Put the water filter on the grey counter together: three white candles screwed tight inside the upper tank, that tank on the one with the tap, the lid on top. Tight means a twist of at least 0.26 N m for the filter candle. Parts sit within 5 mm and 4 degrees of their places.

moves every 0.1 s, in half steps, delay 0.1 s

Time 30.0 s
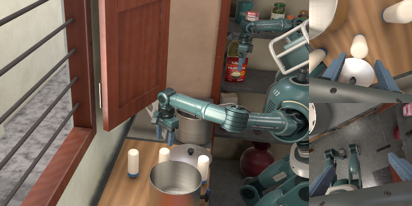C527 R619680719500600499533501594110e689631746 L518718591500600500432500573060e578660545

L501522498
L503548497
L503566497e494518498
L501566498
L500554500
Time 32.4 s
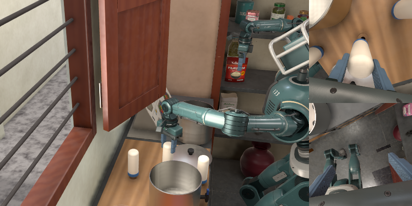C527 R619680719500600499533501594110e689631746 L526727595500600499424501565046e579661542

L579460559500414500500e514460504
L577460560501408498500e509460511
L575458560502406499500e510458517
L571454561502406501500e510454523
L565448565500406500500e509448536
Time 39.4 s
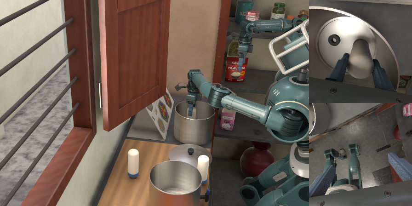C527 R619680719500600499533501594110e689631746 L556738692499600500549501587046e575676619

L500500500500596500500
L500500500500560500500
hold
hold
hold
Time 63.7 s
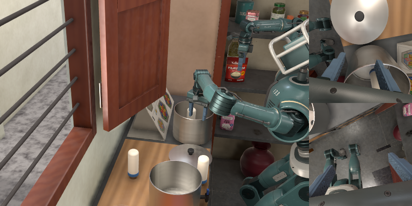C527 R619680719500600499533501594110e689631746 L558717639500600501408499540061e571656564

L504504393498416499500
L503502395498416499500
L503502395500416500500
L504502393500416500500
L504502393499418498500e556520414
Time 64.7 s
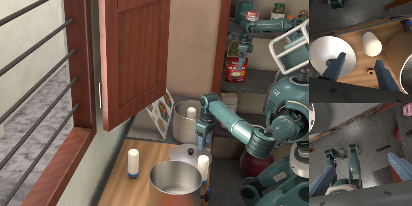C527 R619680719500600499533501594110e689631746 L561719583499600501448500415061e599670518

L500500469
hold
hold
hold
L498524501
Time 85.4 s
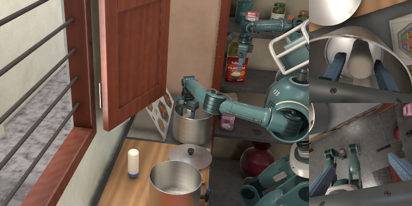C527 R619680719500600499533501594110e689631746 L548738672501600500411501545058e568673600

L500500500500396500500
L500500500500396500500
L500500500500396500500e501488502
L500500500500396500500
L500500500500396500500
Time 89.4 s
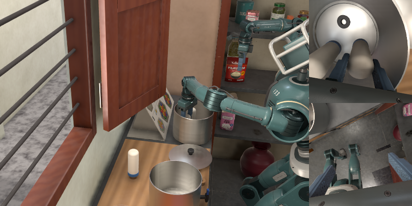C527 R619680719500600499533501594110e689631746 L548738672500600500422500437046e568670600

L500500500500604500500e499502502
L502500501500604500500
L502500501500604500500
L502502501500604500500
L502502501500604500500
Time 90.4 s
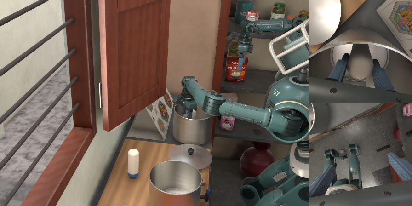C527 R619680719500600499533501594110e689631746 L548738672500600500473500596046e567675599

L502502501502604501500
L502502501502604501500e499500496
L502502501502604501500
L502502501502606501500
L502502501502604501500
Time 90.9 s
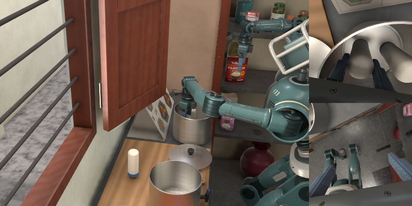C527 R619680719500600499533501594110e689631746 L548738672500600500566500575046e567676599

L502502501502596501500
L502502501502560499500
L502502501502522499500
hold
hold
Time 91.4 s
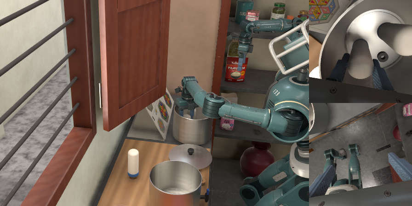C527 R619680719500600499533501594110e689631746 L548739672500600500593500537046e567677599

L502500501500500500512
L500500500500492500500
L500500500500458500500
L500500500500422500500
L500498500500406500500
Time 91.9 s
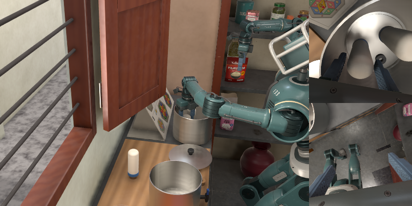C527 R619680719500600499533501594110e689631746 L548739672500600500577500564058e567677600

L500498500500404500500
L500500500500402500500
L500502500501402498500e501492496
L500500500501402498500
L500500500500404500500
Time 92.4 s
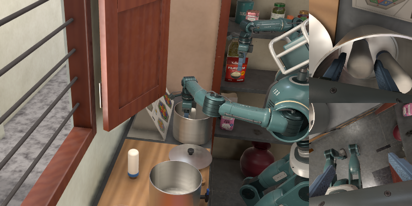C527 R619680719500600499533501594110e689631746 L548738672501600500495500600058e567675600

L500500500500404500500
L500500500500402500500
L500500500500402500500
L500500500500410500500e502488501
L500500500500444500500
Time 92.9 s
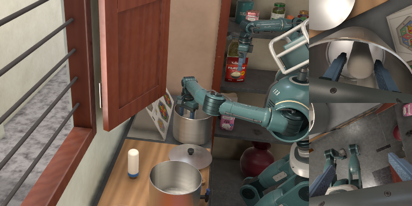C527 R619680719500600499533501594110e689631747 L548739672501600501419500558058e567673599

L500500500500480500500
hold
hold
L500500500500502500478
hold
hold
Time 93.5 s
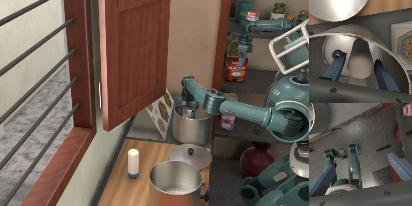C527 R619680719500600499533501594110e689631746 L548739672500600501414500551051e567673600

hold
L500506500
L500512500499506502500
L500514500499540502500
L500514500499576502500
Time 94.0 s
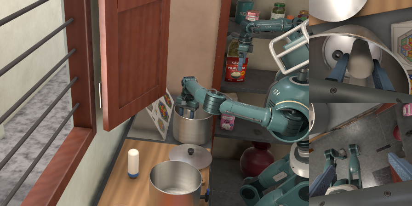C527 R620680719500600499533501594110e689631746 L548739672500600501417500556046e567673600

L501516498499594502500
L501518498499598502500
L500518500498596501500
L500520500498596501500
L500520500499598502500
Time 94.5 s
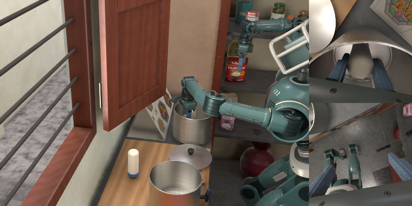C527 R620680719500600499533501594110e689631746 L548739672501600500489500599046e567675600

L499520498499594502500
L498520499499576502500
L500520500499558502500
L500520500499550502500
L500520500499548502500
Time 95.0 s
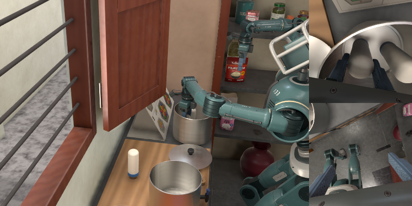C527 R620680719500600499533501594110e689631746 L548739672500600499556500583046e567677600

L500520500499548502500
L500520500499546502500
L500520500499532502500
hold
hold
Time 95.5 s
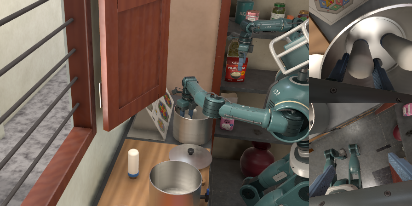C527 R620680719500600499533501594110e689631746 L548739672498600500580501561046e567677599

L501514496497504497515
L501508496
L501506498
L502494501
L502484501
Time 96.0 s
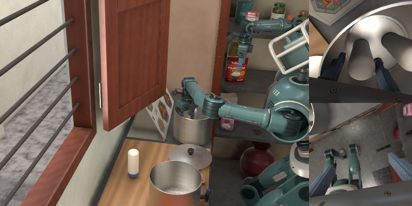C527 R619680719500600499533501594110e689631746 L548740672500600499580501560061e567677600

L500472500
L500452500e504466501
L500434500e506458500
L499430496e505464495
L497438489503496503500e500472484
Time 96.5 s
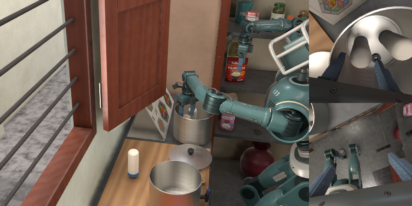C527 R619680719500600499533501594110e689631746 L548729672500600499581501559061e568671600

L487448465510482509500e494472445
L479458438515466514500
L469466421520454520500
L466474412520448524500
L461482407519446528500
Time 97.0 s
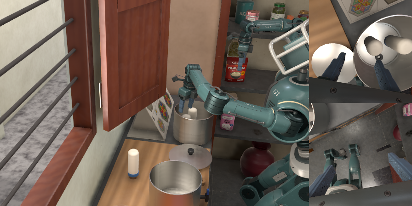C527 R619680719500600499533501594110e689631746 L542715657485598510561502579061e568663575

L459490406516446531500
L455498405512446532500
L451502404508448531500
L448506407504464522500
L445510411501480511500
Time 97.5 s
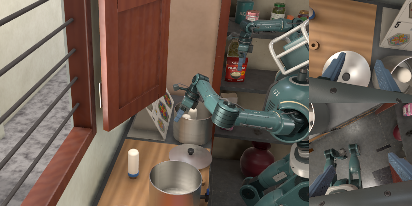C527 R619680719500600499533501594110e689631746 L530713631453588507516501599061e573664552

L442512414e521516446
L442512416e521514452
L439510419500500500500e522512456
L436510423
L434508424
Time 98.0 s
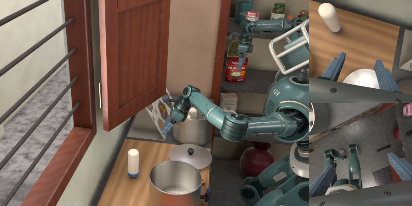C527 R619680719500600499533501594110e689631746 L514716608450587504510501599061e579668539

L435512426
L434512428
L435514433
L445514450
L461514469
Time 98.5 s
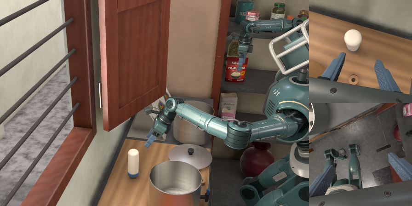C527 R619680719500600499533501594110e689631746 L496719589450587504510501599061e580672537

L479508486
hold
L500500500
hold
L498504499
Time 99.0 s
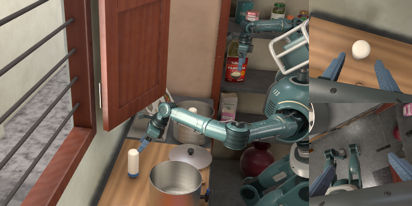C527 R619680719500600499533501594110e689631746 L492721586450587504510501599061e579672537

L487518503
L474536505501500502500
L465550505
L466554503501500502500
L472544503
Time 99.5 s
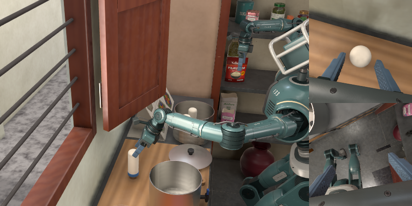C527 R619680719500600499533501594110e689631746 L485731587449586505510500599061e575677542

L481530501
L491514502
hold
L500500500
hold
L500500500499500502475
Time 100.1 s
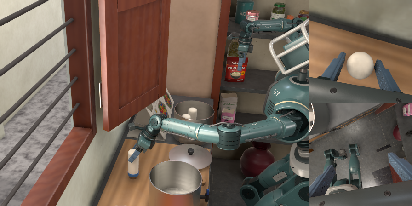C527 R619680719500600499533501594110e689631746 L482735587449586505510500599061e574678544

hold
L501500498
L501500498
hold
hold
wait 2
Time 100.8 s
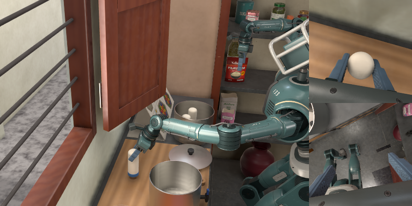C527 R619680719500600499533501594110e689631746 L482735587448585506510500599046e574678544

L504484501
L514470504500498500500
L535470509500494500500
L560482516501488498500e517476476
L578488519501470498500e516480478
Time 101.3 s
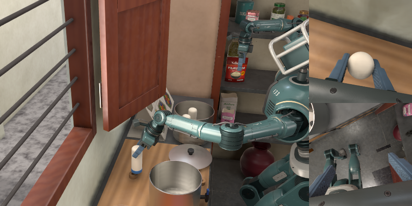C527 R619680719500600499533501594110e689631746 L490730589448585503505500600046e577675540

L590492520501452498500e509482490
L592494519500440500500e498486506
L592494519500432500500e491486518
L590496518500430500500
L590496520500430500500
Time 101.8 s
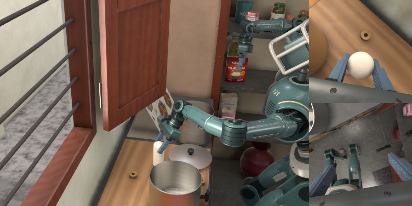C527 R619680719500600499533501594110e689631746 L512729593453585478457500590046e577672540

L592496521500430500500
L592496521501430498500
L593494523501430498500e481486549
L595494526500430500500e486464550
L596492528500430500500e493450550
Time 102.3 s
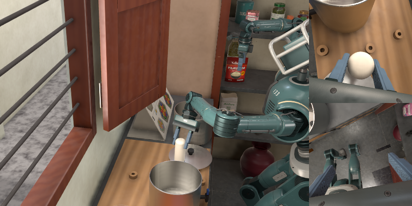C527 R619680719500600499533500594110e689631746 L540728599479586453408499540046e571667554

L596490528501430498500e499444549
L595488530501430498500e502454540
L593486531500430500500e500474529
L592482535501430498500e501484521
L591476539501430498500
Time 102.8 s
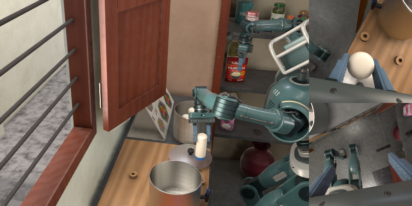C527 R619680719500600499533501594110e689631746 L566724607512586450403499475046e572657563

L586470542501430498500
L581464547502430499500
L566452555502430501500
L551444564500430500500
L528440572501430498500e511468513
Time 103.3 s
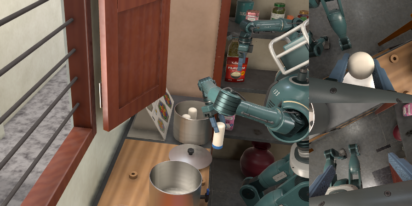C527 R619680719500600499533501594110e689631746 L585713620539586468439499421046e573652564

L508440577501430498500
L491446580502430499500
L482454582502430501500
L475460584500432500500
L472466588500432500500
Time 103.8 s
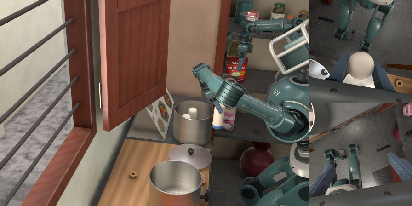C527 R619680719500600499533500594110e689631746 L584701639551586496494499400046e575646568

L469470591500430500500
L465474590500432500500
L463478591502444501500
L463482591502456501500
L469494575500474500500
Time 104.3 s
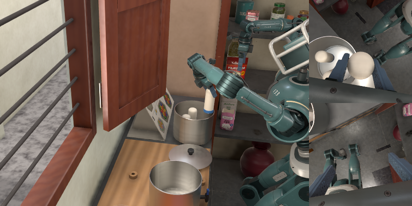C527 R619680719500600499533500594110e689631746 L573693667543586527554499416046e576642581

L480504551500488500500
L489504526
hold
hold
hold
L500524500
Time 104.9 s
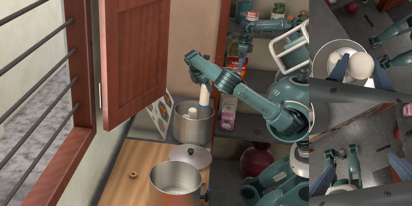C527 R619680719500600499533501594110e689631746 L570694674542586530559499419046e576643588

L500554500
L501580498
L501592498
L501598498501500498500
L501596498
